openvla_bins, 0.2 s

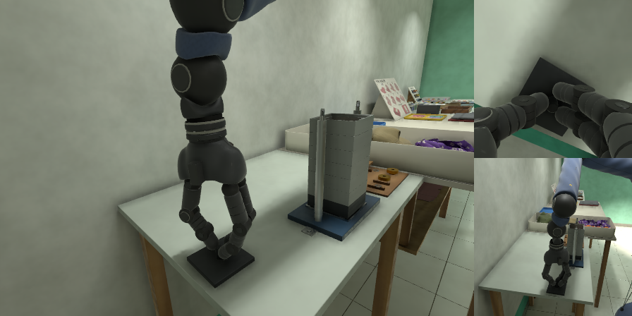R -28 140 406, 9 96 27, 92 2 -39, 5, tips 0 -17 176, 15 9 177, -15 14 178. Camera 286, -6 -95 -29

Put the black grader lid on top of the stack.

128 128 128 128 128 128 4 128 128 128 128 128 128 128 128 128
